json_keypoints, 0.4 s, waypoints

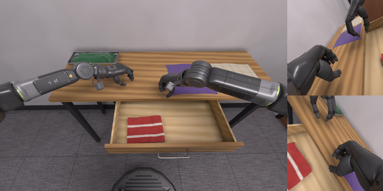R 484 -106 891, -2 6 -100, 86 51 1, 28, tips 15 25 125, 21 68 125, 4 69 125, -13 69 122, -28 71 109. L 551 83 901, 19 -35 -92, -49 77 -40, 28, tips 15 -25 124, 21 -68 125, 4 -68 126, -12 -69 122, -28 -71 109. Base. Head 0 50. Camera 88 0 1378, 61 0 -79, 0 -100 0
{"right": {"points": [486.6, -112.7, 1010.5, 463.6, -118.1, 890.4, 505.0, -93.6, 891.0], "thumb": [15.2, 25.4, 124.6], "index": [21.3, 68.4, 125.5], "middle": [3.6, 68.6, 125.2], "ring": [-12.7, 68.8, 121.9], "little": [-27.8, 70.9, 108.9]}, "left": {"points": [528.3, 124.7, 1011.3, 538.6, 101.2, 891.6, 562.4, 64.0, 910.7], "thumb": [15.1, -25.3, 124.0], "index": [20.9, -68.3, 125.1], "middle": [4.0, -68.4, 125.5], "ring": [-12.5, -69.0, 121.8], "little": [-27.8, -71.1, 109.4]}, "base": [0.0, 0.0, 0.000], "head": [0.000, 0.872]}

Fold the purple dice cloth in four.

{"right": {"points": [573.6, -103.4, 1009.8, 549.2, -101.8, 889.9, 596.2, -92.7, 890.0], "thumb": [15.1, 24.8, 124.6], "index": [21.3, 68.3, 125.4], "middle": [3.6, 68.5, 125.2], "ring": [-12.7, 69.0, 122.0], "little": [-27.7, 70.9, 108.9]}, "left": {"points": [572.4, 131.7, 1010.3, 584.0, 110.8, 890.3, 623.0, 88.7, 907.5], "thumb": [14.6, -24.5, 124.5], "index": [20.8, -68.8, 125.1], "middle": [4.0, -68.6, 125.6], "ring": [-12.4, -69.1, 121.7], "little": [-27.8, -71.2, 109.4]}}
